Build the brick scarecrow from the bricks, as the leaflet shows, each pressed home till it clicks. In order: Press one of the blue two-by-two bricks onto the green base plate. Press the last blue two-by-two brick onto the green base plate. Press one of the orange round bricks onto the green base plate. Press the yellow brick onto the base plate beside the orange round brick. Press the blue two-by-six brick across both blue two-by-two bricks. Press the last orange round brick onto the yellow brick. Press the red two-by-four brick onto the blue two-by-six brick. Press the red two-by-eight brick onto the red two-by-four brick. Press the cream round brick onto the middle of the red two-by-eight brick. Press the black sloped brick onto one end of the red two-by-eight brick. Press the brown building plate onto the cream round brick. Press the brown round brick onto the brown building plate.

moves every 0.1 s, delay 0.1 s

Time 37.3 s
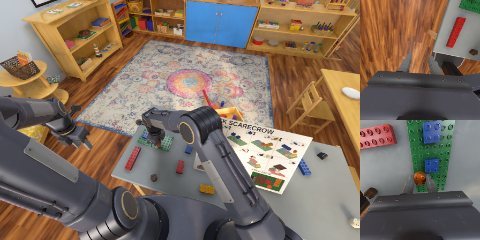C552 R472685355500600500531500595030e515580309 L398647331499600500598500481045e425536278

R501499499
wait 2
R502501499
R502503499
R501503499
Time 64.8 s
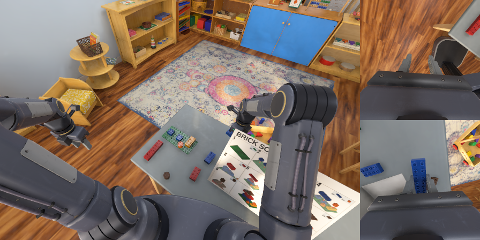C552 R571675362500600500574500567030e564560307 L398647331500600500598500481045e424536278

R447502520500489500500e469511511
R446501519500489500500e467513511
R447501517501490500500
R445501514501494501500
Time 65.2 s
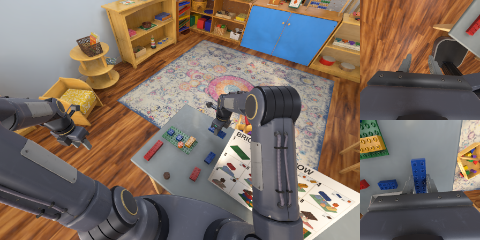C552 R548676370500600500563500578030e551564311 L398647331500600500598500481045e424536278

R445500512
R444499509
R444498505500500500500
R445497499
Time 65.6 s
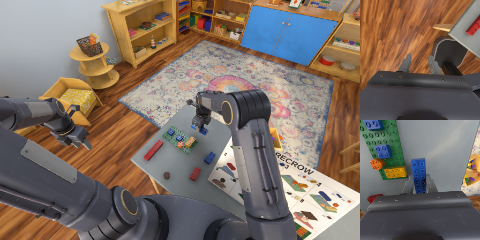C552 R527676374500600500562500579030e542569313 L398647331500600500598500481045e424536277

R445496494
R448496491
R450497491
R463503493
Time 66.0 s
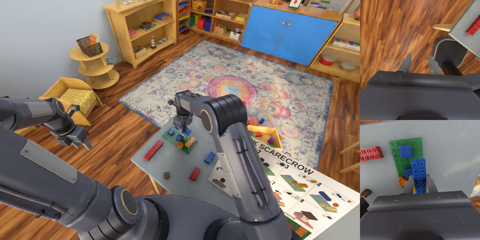C552 R504675372500600500562500579030e529572311 L398647331500600500598500481045e424536277

R476509496
R490512498
R497510498
R501507499
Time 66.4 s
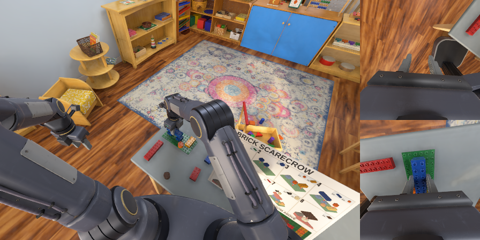C552 R495678371500600500562500579030e522576310 L398647331500600500598500481045e424536277

R501505499
hold
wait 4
R502499499
hold
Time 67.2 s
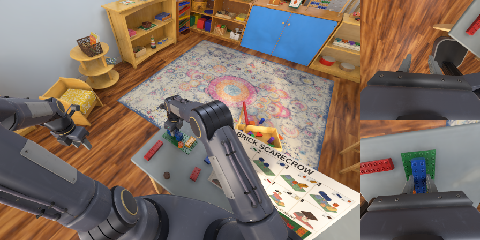C552 R495680371500600500562500579030e522578311 L398647331500600500598500481045e424536277

hold
hold
R502501498500499500500
R502503497
R502503498
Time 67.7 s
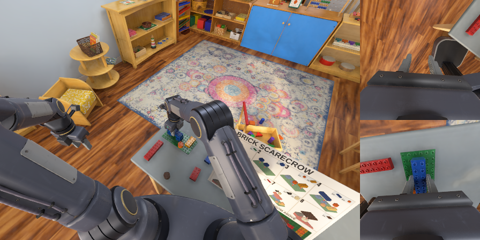C552 R495681371500600500561500579030e522577311 L398647331500600500598500481045e424536277

R501502499e497502499
R501501499e497502499
R501502499e498502500
R501509498e498506502
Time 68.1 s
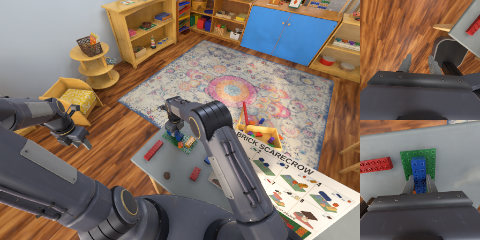C552 R496682370500600500561500579030e522578311 L398647331500600500598500481045e424536278

R501515497
R501517497
hold
hold
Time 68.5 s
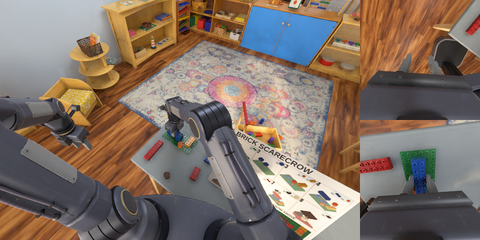C551 R495683371500600501561500580031e521579312 L398647331500600500598500481045e424536279

R502503498
R501496499
R501494499
R500494499
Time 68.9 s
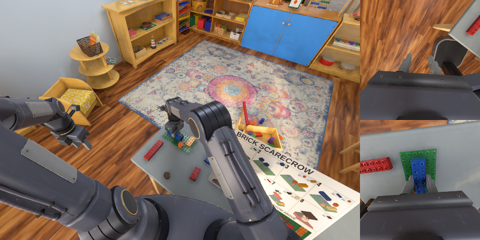C552 R496683370500600500561500579031e521578311 L398647331500600500598499481045e424536278

R500498499
R500500499
R500501499
R500502499
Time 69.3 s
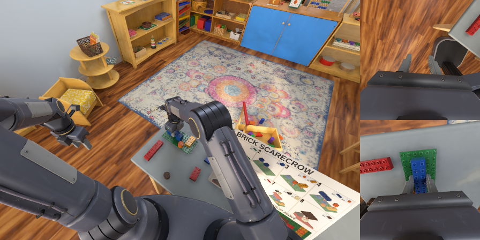C552 R496682370500600500561500579031e521578311 L398647331500600500598500481045e424536277

R501507499
R502512498
R502513497
hold
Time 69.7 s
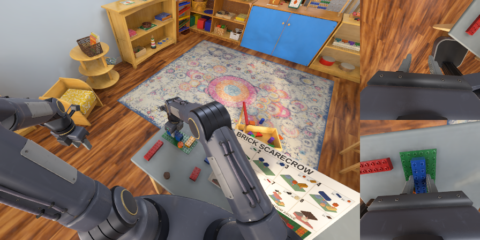C552 R495683371500600500561500579031e521579312 L398647331500600500598500481045e424536278

hold
hold
R502506498
R501501498501500501511
R501499499
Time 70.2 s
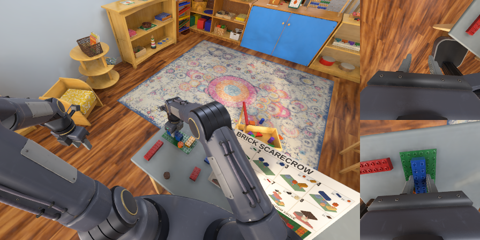C552 R495683371500600501561500579031e521579312 L398647331500600500598500481045e424536278

hold
hold
hold
hold
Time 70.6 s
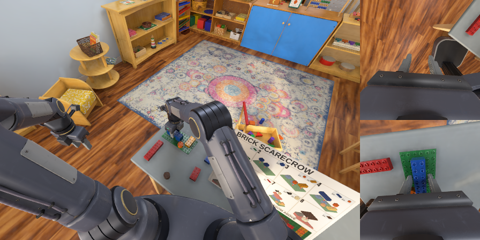C552 R495683370499600501561500579042e522578311 L398647331500600500598500481045e424536277

R500498499
R500489498500500500500
R503480498499500499500
R518478499
R534482501500500500504
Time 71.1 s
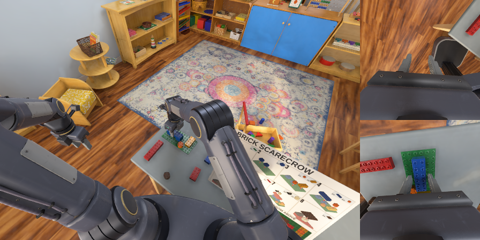C552 R496679370500600501561500579042e522576310 L398647331500600500598500481045e424536277

R549490502
R555498502
R557502501
R558502501e529493504
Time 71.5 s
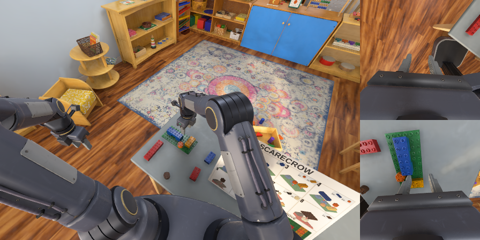C552 R513674371499600501561500579046e533569311 L398647331500600500598500481045e424536278

R559502499
R558502496
R558502492
R555502488
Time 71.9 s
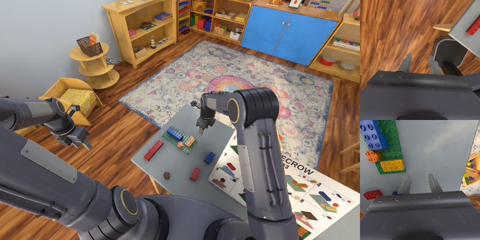C552 R538676371499600500561500579046e546566311 L398647331500600500598500481045e424536278

R555502485500501500500
R555502482500503500500
R554502480500507500500
R552501477500511499500
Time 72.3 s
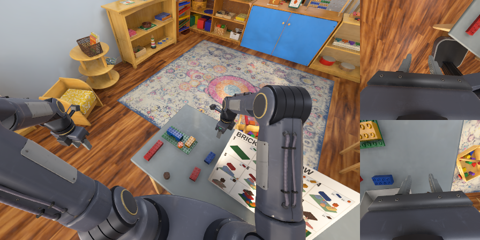C552 R561677365499600501562500578046e561562309 L398647331500600500598500481045e424536278

R553501475500514499500e522493491
R552502474500515500500e522495491
R551502472500515500500
R549502471500514500500
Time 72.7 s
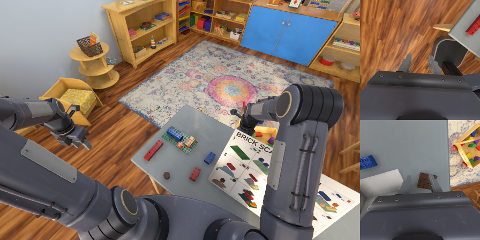C552 R583678355500600501576500565046e571559305 L398647331500600500598500481045e424536278

R549501470500513500500
R549501470500514500500
R548501469499514500500
R548501468499514500500
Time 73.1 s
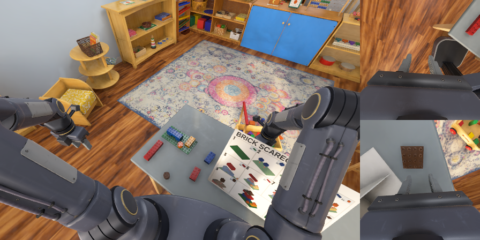C552 R604678343500600501588500548046e583557300 L398647331500600500598500481045e424536278

R548501467500514500500
R548501468500514500500
R548501468500514500500
R548501468500514499500
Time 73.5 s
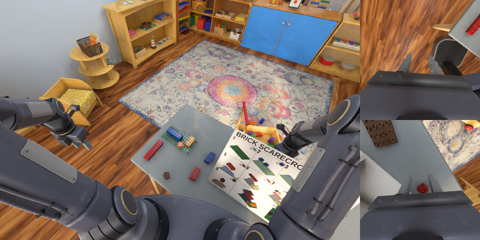C552 R624679330499600500596500530046e593558294 L398647331500600500598500481045e424536278

R548500468500514499500e520506489
R548499467500514500500e520508489
R548499467500514500500
R547499467500514500500
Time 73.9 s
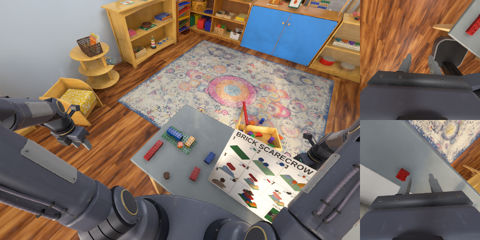C552 R644679316500600500600500509046e603560288 L398647331500600500598500481045e424536278

R546497467500514500500
R546496466500514500500
R545496466500514499500
R542498469500513499500
